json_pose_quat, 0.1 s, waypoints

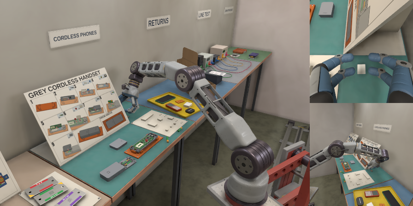R 586 -648 843, 51 27 -82, 47 -88 1, 30, tips 18 -23 131, 18 23 131, -18 23 131, -18 -23 131. Base. Camera 1078 524 1467, -46 -79 -41, -87 50 2
{"arm": {"position": [0.586, -0.648, 0.843], "rotation": [0.070, -0.924, -0.234, -0.293], "gripper": 0.030, "thumb": [0.018, -0.023, 0.131], "index": [0.018, 0.023, 0.131], "middle": [-0.018, 0.023, 0.131], "ring": [-0.018, -0.023, 0.131]}, "base": [0.000, 0.000, 0.000]}

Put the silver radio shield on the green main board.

{"arm": {"position": [0.586, -0.648, 0.839], "rotation": [0.070, -0.925, -0.233, -0.293], "ring": [-0.018, -0.022, 0.130]}, "base": [0.000, 0.000, -0.001]}
